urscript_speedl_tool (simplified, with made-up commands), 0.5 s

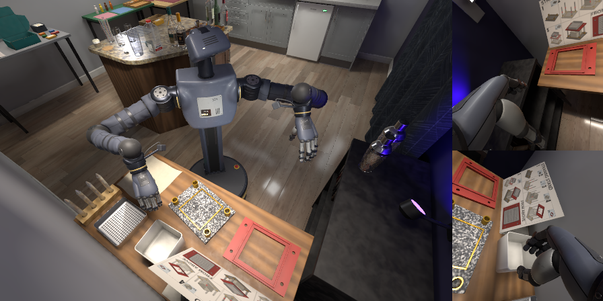R -290 718 378, -6 100 -8, 52 -3 -85, 33, tips 15 24 124, 21 71 125, 4 73 125, -12 73 122, -28 75 110. L 274 634 557, 0 100 0, -19 0 98, 96, tips 15 12 123, 21 -106 124, 4 -106 125, -12 -107 122, -28 -104 102. Base. Camera 950, -2 75 66, 100 2 0

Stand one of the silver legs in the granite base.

right: speedl(in_tool([-0.188, -0.143, 0.016, -0.04, -0.10, -0.39]), a=5)
right: rq_move(159)
right: set_thumb([0.000, -0.002, 0.000])
right: set_index([0.000, 0.004, 0.000])
right: set_middle([0.000, 0.000, 0.000])
right: set_ring([0.000, 0.000, 0.000])
right: set_little([0.000, 0.000, 0.000])
left: speedl(in_tool([0.000, 0.000, 0.000, 0.00, 0.00, 0.00]), a=5)
left: rq_move(0)
left: set_thumb([0.000, 0.000, 0.000])
left: set_index([0.000, 0.000, 0.000])
left: set_middle([0.000, 0.000, 0.000])
left: set_ring([0.000, 0.000, 0.000])
left: set_little([0.000, 0.000, 0.000])
set_base([0.000, 0.000, 0.000])
